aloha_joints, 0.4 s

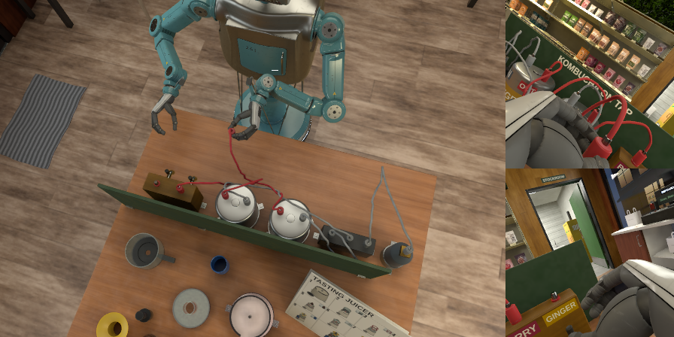R joints 5 48 -15 130 -8 -48 124, 526 -268 993, 73 56 -40, 65 -75 14, 31, tips 15 24 124, 21 70 125, 4 70 126. L joints 49 21 -74 128 -29 -88 150, 487 -10 1042, 68 -70 -21, -72 -70 1, 17, tips 16 -31 124, 20 -64 125, 4 -63 125. Torso joints 297. Base. Camera 1039 300 2409, -30 -14 -94, -29 96 -5
[0.857, 0.364, -1.292, 2.235, -0.504, -1.544, 2.626, 0.18, 0.016, -0.031, 0.124, 0.020, -0.064, 0.125, 0.004, -0.063, 0.125, 0.096, 0.842, -0.254, 2.276, -0.147, -0.843, 2.161, 0.32, 0.015, 0.024, 0.124, 0.021, 0.070, 0.125, 0.004, 0.070, 0.126, 0.297, 0.000, 0.000, 0.000]

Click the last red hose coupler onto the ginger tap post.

[0.861, 0.355, -1.294, 2.224, -0.503, -1.543, 2.623, 0.03, 0.022, -0.077, 0.096, 0.020, -0.031, 0.108, 0.005, -0.043, 0.116, 0.092, 0.846, -0.248, 2.265, -0.142, -0.829, 2.166, 0.32, 0.016, 0.024, 0.124, 0.021, 0.071, 0.125, 0.004, 0.071, 0.125, 0.297, 0.006, -0.015, 0.000]
